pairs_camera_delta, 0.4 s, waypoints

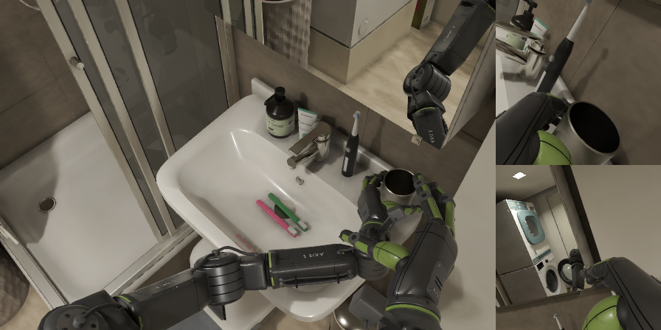R 177 59 603, -27 -44 86, 80 -59 -5, 96, tips 15 -12 123, 21 106 124, 4 106 125, -13 107 122, -28 104 102. L 340 61 1050, 80 -20 56, 54 65 -53, 94, tips 15 8 124, 21 -101 125, 4 -101 125, -12 -100 121, -28 -97 106. Camera 1853, -7 -59 -81

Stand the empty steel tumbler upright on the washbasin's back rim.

R: position x=+0 y=+0 z=+0 rotation rx=+0.0 ry=+0.1 rz=-0.1 | L: position x=-24 y=+12 z=-11 grip=-4 thumb thumb_x=+0 thumb_y=-2 thumb_z=+0 index index_x=+0 index_y=+1 index_z=+0 middle middle_x=+0 middle_y=+2 middle_z=+0 ring ring_x=+0 ring_y=+0 ring_z=+0 little little_x=+0 little_y=-2 little_z=-1
